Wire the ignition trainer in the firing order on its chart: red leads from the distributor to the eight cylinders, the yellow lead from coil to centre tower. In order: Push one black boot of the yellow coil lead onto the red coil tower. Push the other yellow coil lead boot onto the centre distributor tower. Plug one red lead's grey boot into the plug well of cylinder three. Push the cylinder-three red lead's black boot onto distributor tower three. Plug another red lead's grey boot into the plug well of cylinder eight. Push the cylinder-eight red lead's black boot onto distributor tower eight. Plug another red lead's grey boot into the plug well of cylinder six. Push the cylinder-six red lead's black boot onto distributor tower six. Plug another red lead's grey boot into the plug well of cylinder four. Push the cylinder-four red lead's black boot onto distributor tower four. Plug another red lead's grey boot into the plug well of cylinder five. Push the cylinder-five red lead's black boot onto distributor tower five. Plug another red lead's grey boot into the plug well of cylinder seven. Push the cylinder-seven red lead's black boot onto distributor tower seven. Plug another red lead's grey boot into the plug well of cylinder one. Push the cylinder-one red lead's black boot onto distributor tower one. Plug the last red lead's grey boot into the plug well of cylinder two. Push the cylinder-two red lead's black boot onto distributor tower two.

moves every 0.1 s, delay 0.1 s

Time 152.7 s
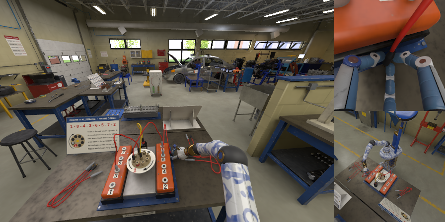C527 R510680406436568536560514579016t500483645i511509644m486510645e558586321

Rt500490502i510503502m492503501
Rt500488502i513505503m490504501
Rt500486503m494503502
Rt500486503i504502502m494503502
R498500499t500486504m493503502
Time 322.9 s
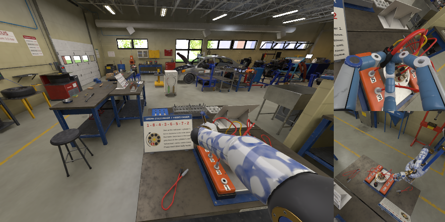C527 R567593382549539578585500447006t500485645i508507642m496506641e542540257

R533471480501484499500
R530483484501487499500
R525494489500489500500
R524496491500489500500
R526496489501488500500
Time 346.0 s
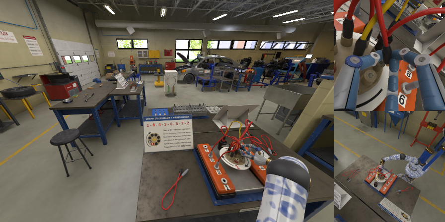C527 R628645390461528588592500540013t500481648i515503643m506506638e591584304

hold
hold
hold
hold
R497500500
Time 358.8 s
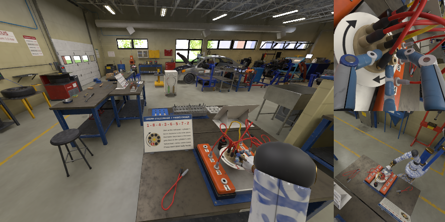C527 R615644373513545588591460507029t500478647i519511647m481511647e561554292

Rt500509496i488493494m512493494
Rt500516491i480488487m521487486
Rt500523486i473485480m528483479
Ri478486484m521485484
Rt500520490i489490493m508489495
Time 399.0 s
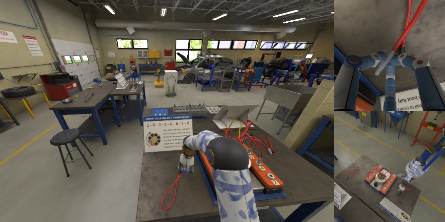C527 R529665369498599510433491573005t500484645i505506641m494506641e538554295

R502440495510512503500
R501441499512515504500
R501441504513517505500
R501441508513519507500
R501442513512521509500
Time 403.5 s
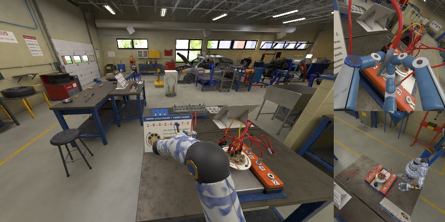C527 R540612388581514557557499418005t500484645i506506641m495506641e522557295

hold
R505513482
R510527464
R513532455
R513533458
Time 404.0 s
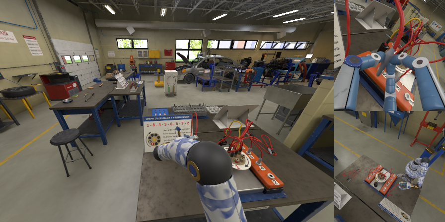C527 R542618381581514557558499418005t500484645i506506641m495506641e522556293

R513536468
R512538481
R514536500
R516531518
R520521532
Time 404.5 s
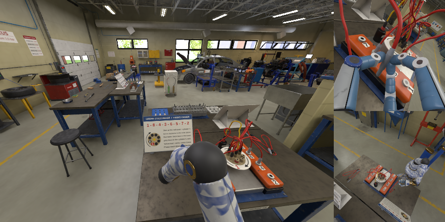C527 R550638370581514557558499418005t500484645i506506641m495506641e520561300

R524512539
R526505543
R526503544
R526503543
R525503541
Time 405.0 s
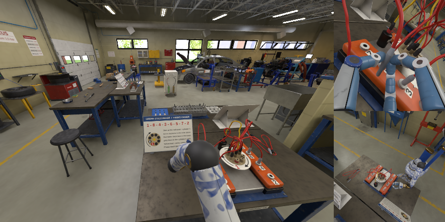C527 R562644391582514556556499417005t500484645i506506641m495506641e525571311

R522502537
R519501533
R517501529
R515502527
R512505522
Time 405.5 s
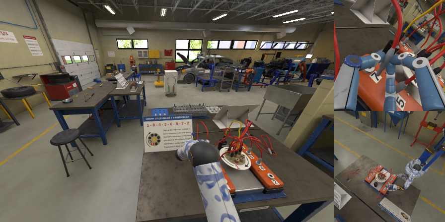C527 R572645407582514556557499418005t500484645i506506641m495506641e529578317

R509508516i480489485
R505505508i481487485
R502501503
hold
hold
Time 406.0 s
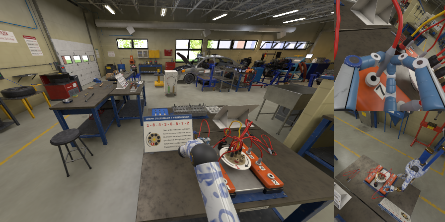C527 R576648414581514556557499418007t500483645i505507642m495507641e531583321

hold
hold
Ri481485484
R499500499
Rt500524486
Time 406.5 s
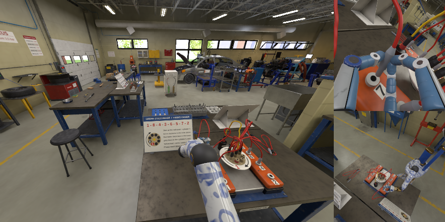C527 R576648414581514557557499418008t500482646i505507642m495508641e531583320

hold
hold
hold
hold
hold
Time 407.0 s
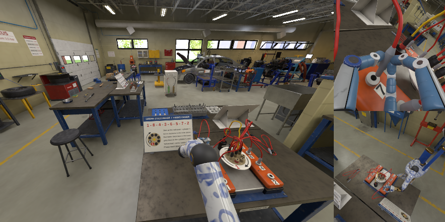C527 R576648414581514557557499418008t500482646i505507642m495508641e531583320

R500505500505500498500
R499509500509500497500
R498508500507500498500
hold
hold
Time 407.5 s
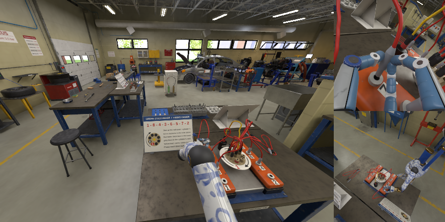C527 R575650414581507558557505418008t500482646i505507642m495508641e529587322

hold
hold
hold
R501500499
hold
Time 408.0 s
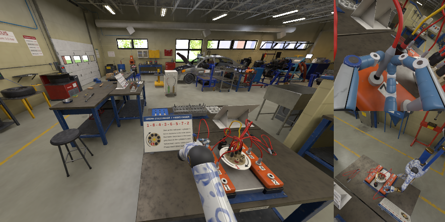C527 R575650414581507558557505418009t500482646i505508642m495508641e529587322

R501500500
hold
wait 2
R500502499502501500500
R499505499503501500500
R499507499
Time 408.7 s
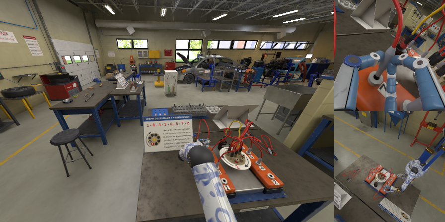C527 R575651414582506557557506418009t500482646i505508642m495508641e529589323

R499506499
hold
R500506500
hold
hold
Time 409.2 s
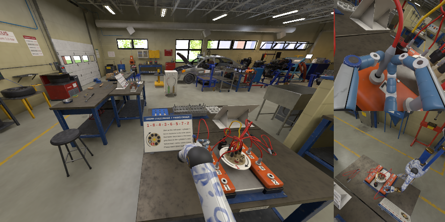C527 R575652414582505557557507418009t500482646i506507642m496508641e529590324

hold
R500503500
R500501500
R500498500
R500497500
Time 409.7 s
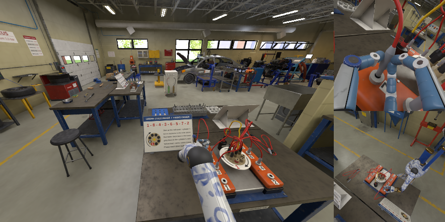C527 R575652414582505557557507418009t500482646i506508642m496508641e529589323

R500497500
hold
hold
hold
R499501500
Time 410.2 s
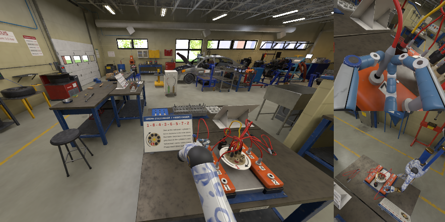C527 R575651414582506557557507418009t500482646i506508642m496508642e529588323

R499503500500500501500
R499505499
R499506499
hold
hold
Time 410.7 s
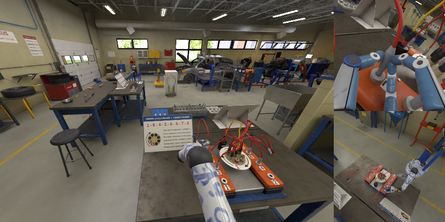C527 R575653414582507557557507418009t500482646i506508642m496508642e529590323

hold
R498502498500500502500
R497503497498500504500
R498504497495500508500
R499503498492500511500
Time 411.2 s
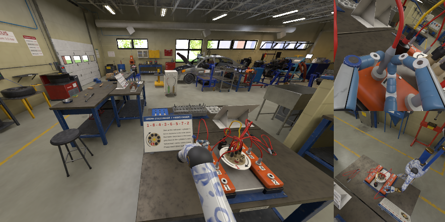C527 R574654413582510557556508418009t500482646i506508642m496508642e530587323

R500503499490500513500
R499502500490500514500
R499502500491500513500
R499505499492499511500m517484484
R499509499495499507500
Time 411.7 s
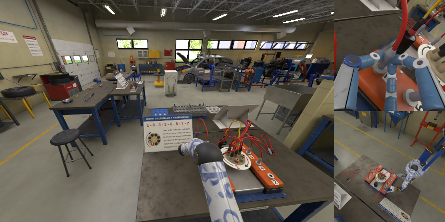C527 R574655413577535553554507416009t500482646i506508642m496509642e536579319

R499513499
R499517499
R499518499
R500512500
R500511500
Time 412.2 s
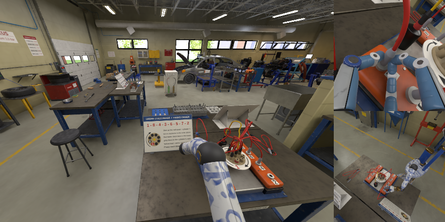C527 R574658413575539553555508417009t500482646i507507642m497508642e537580320

hold
hold
R500509500t500513494i489492493m508492493
R500507500t500501500i499500500m501500500
R501506500t500499500i501500500m499500500
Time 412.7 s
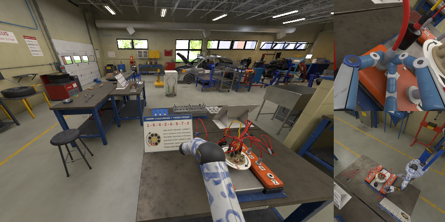C527 R574658413575539553555508417010t500481646i508508643m497509642e537580320

R501503501498500501500t500498500i500500499m498501500
R502500501i500500499m498501500
R501498501t500498500i501500500m497502500
R500496500t500493500i509503502m487505502
R498495499501500499500i514504504m483505504
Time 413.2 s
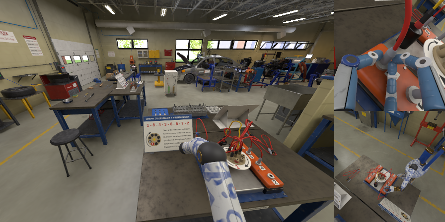C527 R574658413575541552555507416018t500477647i510510643m492511642e537580319

R493493495502500499500t500497500i516504504m486503504
R489490492502500499500i508502502m491501503
R485484489i502501501m494500502
R482480487i499500500m498499501
R480478486
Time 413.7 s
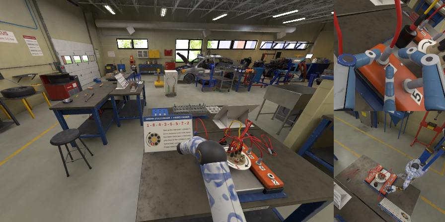C527 R568652409575539554555508417037t500474647i523513647m477514647e535576317

R480478486
R480477486
R481479487
R488486492
hold
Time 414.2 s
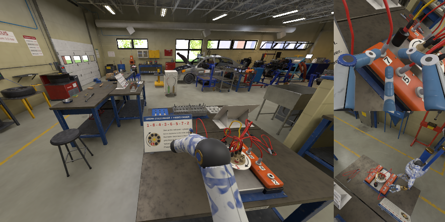C527 R558641402575539554555508417037t500474647i523513646m477513647e531566308

R500500500
hold
R499502500500499500500t500502500i498499500m502499500
R491513501497492499500t500504499i495497499m506497498
R483525501493484499500t500502500i498499500m502499500
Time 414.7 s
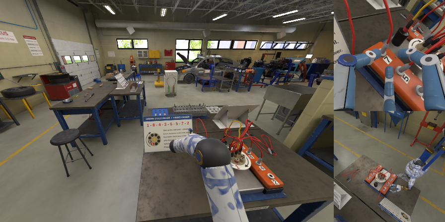C527 R557641402574539554556508418035t500475646i522513646m478512647e531566308

R480531500492480499500t500504499i495497498m506497498
R481531502492479499500t500499501i501501501m499501501
R486530507492480500500
R493528513492482500500
R500527517493485500500m498501500
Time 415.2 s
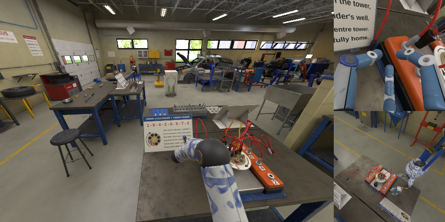C527 R547659405552547572582495444031t500476647i520512647m480512647e533568310

R504526521494486500500
R506523521496488500500
R507520521497490500500
R508517519498494500500
R509513517
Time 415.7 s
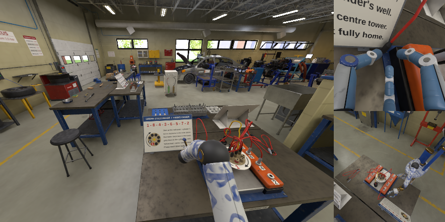C527 R549671416539552576591490460032t500476647i521512647m479512647e537576317

R506507510
hold
R500499500
hold
R501500501
R505505506500499501500
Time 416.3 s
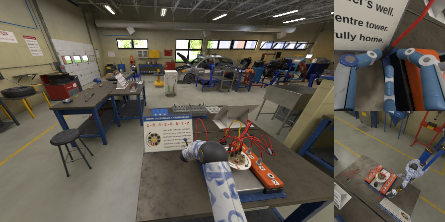C527 R551672419538552576591491461032t500476647i521512647m479512647e538579319

R508510511
R509510512500499501500
R507508510
R506506509
R506506508
